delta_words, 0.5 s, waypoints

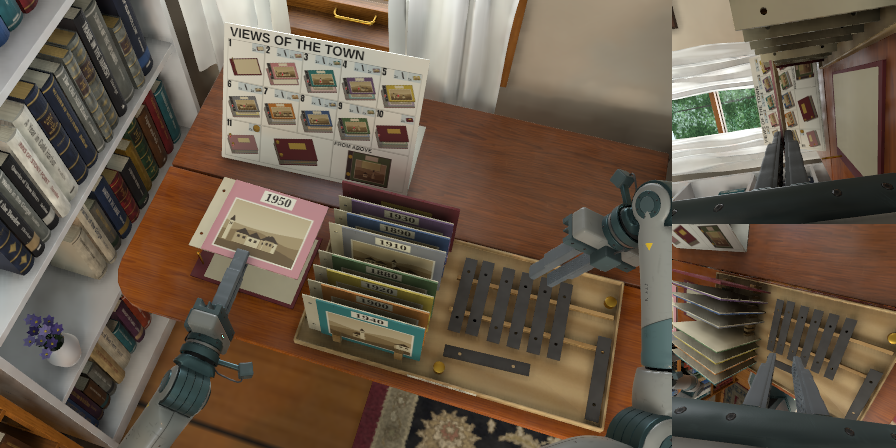R 309 1125 532, -48 88 1, 86 47 -19, 27. L -225 1168 596, 31 0 95, 0 100 0, 4. Base. Camera 1305, -4 87 49, 100 4 0

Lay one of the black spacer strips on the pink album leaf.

R right 23 down 92 near 7 tipnear 2 cw 5 tipright 22 L down 68 near 1 close 4 B500500500
